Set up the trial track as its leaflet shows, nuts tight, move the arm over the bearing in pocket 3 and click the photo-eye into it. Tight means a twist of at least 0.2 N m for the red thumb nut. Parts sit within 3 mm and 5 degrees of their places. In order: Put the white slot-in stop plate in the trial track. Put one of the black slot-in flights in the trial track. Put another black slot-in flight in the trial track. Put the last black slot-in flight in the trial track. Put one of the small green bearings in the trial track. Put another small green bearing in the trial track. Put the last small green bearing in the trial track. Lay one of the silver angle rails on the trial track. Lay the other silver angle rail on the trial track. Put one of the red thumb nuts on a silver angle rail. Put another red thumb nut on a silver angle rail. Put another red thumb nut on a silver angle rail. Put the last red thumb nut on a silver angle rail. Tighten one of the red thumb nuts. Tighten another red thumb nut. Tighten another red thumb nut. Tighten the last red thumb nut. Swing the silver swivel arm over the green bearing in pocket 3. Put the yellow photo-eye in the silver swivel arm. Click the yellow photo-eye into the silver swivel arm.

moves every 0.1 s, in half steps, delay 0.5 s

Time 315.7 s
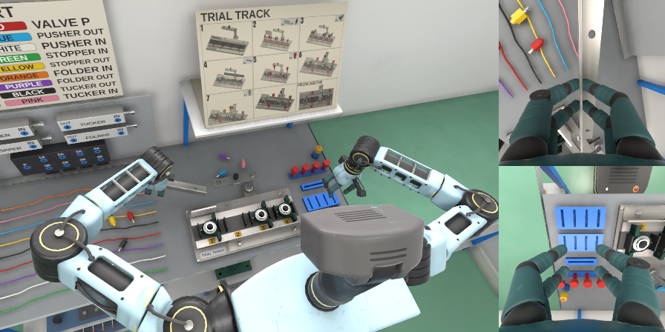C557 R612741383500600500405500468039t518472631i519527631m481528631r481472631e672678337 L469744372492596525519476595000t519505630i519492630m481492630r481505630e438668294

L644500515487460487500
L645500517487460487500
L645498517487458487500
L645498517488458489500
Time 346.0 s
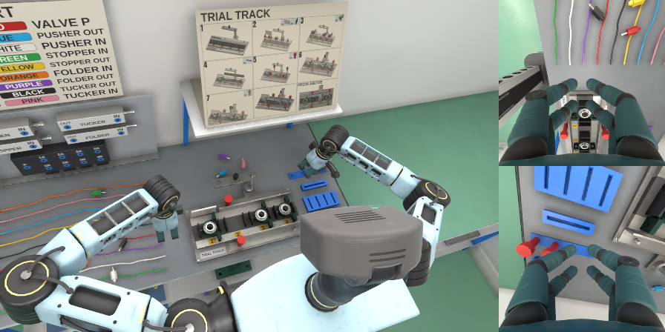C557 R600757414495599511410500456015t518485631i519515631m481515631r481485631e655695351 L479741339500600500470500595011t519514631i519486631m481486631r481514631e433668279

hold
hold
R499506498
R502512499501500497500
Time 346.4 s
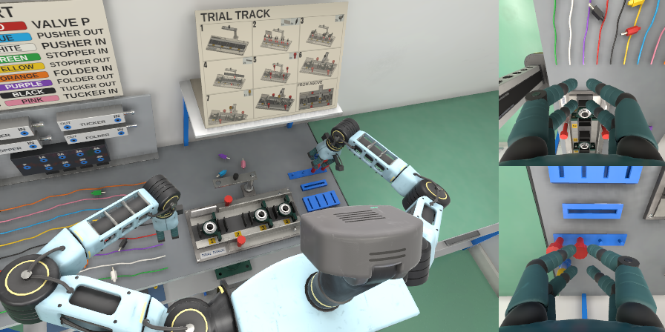C557 R606758420495599512405499468015t518485631i519515631m481515631r481485631e655695352 L479741339500600500470500595011t519514631i519486631m481486631r481514631e433668279

R502520499
R502526499
R499530498
R499530498
R499522498
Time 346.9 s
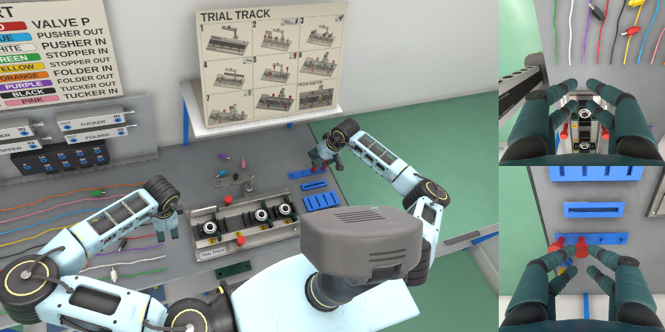C557 R606758420495599513405500469015t518485631i519515631m481515631r481485631e655696352 L479741339500600500470500595011t519514631i519486631m481486631r481514631e433668279

hold
hold
hold
hold
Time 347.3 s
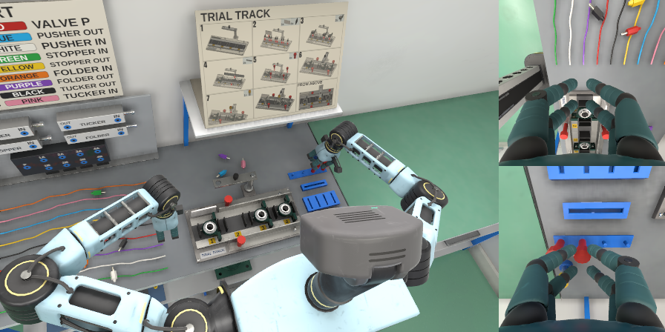C557 R606763420496599513405500469015t518485631i519515631m481515631r481485631e654697352 L479741339500600500470500595011t519514631i519486631m481486631r481514631e433668279

hold
hold
hold
R499498496
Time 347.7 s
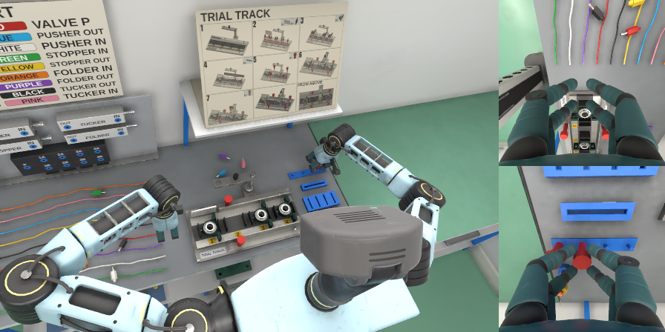C557 R606765420496599513405501469015t518485631i519515631m481515631r481485631e653698352 L479741339500600500470500595011t519514631i519486631m481486631r481514631e433668279

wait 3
Rt500505500i500495500m500494500r500506500
hold
Rt500505500i500495500m500494500r500506500
Rt500505500i500495500m500494500r500506500
Rt500501500i500497500m500494500r500506500
Rt500510495i500485493m500484492r500516492
Rt500519488i500471481m500471480r500529480
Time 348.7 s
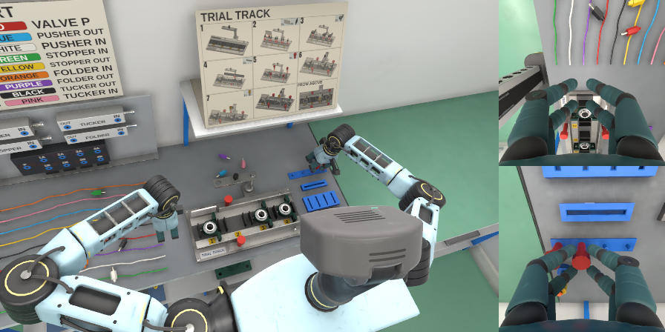C557 R606765420496599513405501469008t518488631i519512631m481511632r481489632e653698352 L479741339500600500470500595011t519514631i519486631m481486631r481514631e433668279

Rt500520487i500470479m500469477r500530477
R499496498t500517491i500474483m500472481r500528480
R499484498i500474483m500472481r500529480
R497470492500498500500t500517491i500473482m500471480
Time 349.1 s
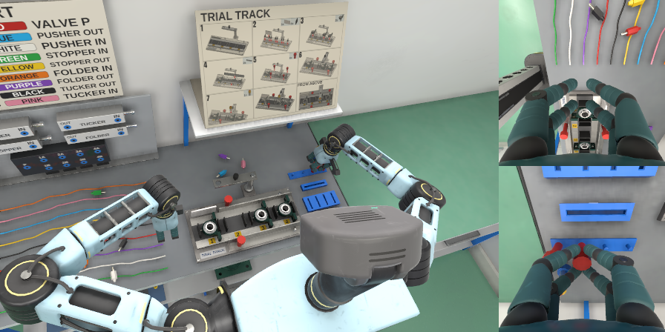C557 R606765420496599513405501469000t519492631i519508631m481507632r481494632e653698352 L479741339500600500470500595011t519514631i519486631m481486631r481514631e433668279

R489456468499480498500t500518490i500472481m500470479r500530479
R479450437497458497500r500531478
R466452404496432495500t499519489i500470479m500468477r500532476e536468482
R456460380494416494500t499522487i500467475m500465473r500535472
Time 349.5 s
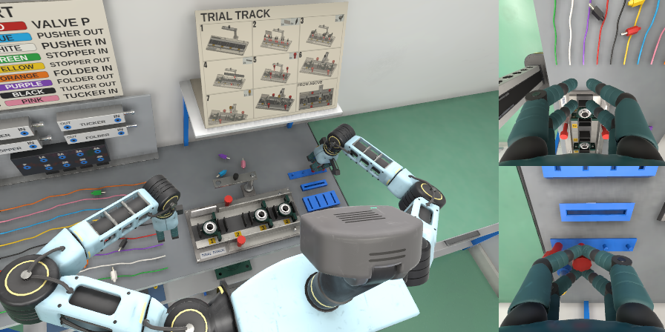C557 R606764420496599513405501469000t519495629i519505629m481505630r481495630e653698352 L479741339500600500470500595011t519514631i519486631m481486631r481514631e433668279

R451468365494406494500t499523485i500465472m500464470r500537469
R449472359492402494500
R449474359492400496500
R448472357493398498500
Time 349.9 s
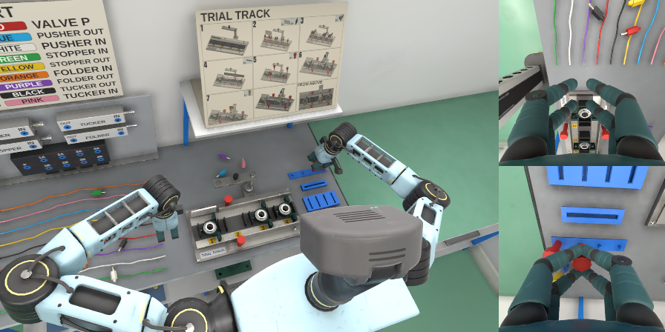C557 R604758415496599513410501457000t519495629i519505629m481505630r481495630e658694350 L479741339500600500470500595011t519514631i519486631m481486631r481514631e433668279

R448472357494398500500
R448476357494398500500
R451492365494402502500
R454512376494412502500
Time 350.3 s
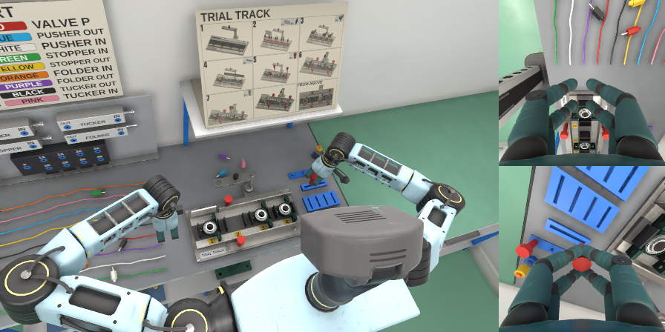C557 R595752391494600507448503415000t519496629i519505629m481505630r481495630e663690346 L479741339500600500470500595011t519514631i519486631m481486631r481514631e434668279

R467538408497434503500
R480554439497458503500
R492546469
hold
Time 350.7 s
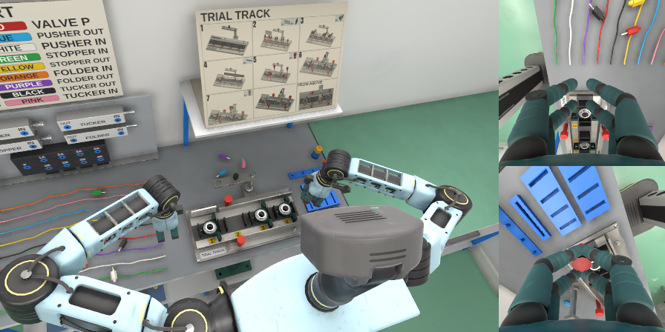C557 R587749369492600501500501400000t519496629i519505629m481505630r481495630e664690345 L479741339500600500470500595011t519514631i519486631m481486631r481514631e434668279

R500510494500496500500
hold
hold
hold
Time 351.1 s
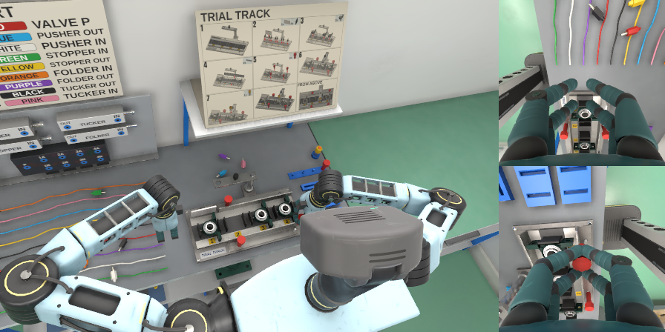C557 R583755357492600497530500404000t519496629i519505629m481505630r481495630e662694345 L478741339500600500470500595011t519514631i519486631m481486631r481514631e434668279

R499504498
R499508496
R499510496
R499510498
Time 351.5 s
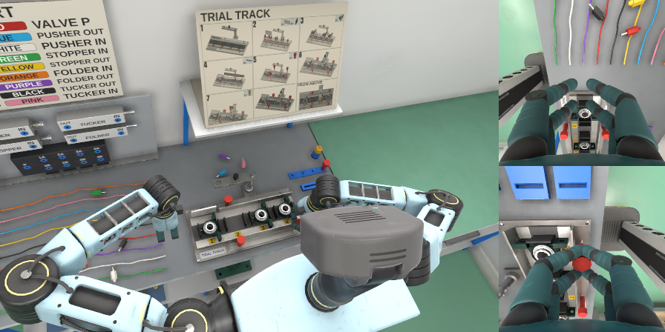C557 R582757357492600497531500405000t519496629i519505629m481505630r481495630e662694345 L479741339500600500470500595011t519514631i519486631m481486631r481514631e434668279

R499510498
R499508498
R499508498
R502508499
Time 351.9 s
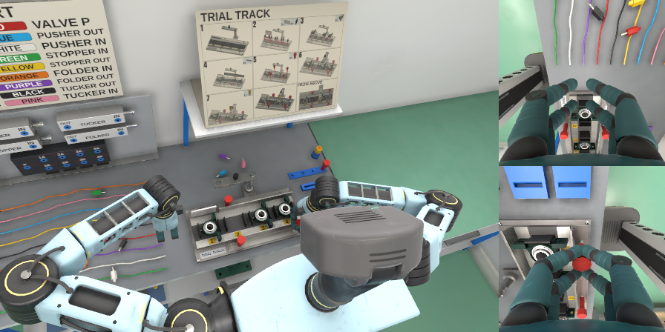C557 R582758356492600497531500405000t519496629i519505629m481505630r481495630e662695345 L479741339500600500470500595011t519514631i519486631m481486631r481514631e434668279

R502510499
R503512501
R502510499
hold
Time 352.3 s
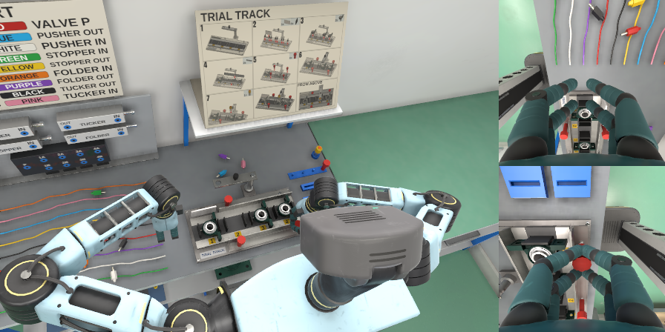C557 R582760356492600497531500405000t519496629i519505629m481505630r481495630e662696345 L479741339500600500470500595011t519514631i519486631m481486631r481514631e434668279

hold
hold
hold
Rt500520487i500468476m500467474r500534474
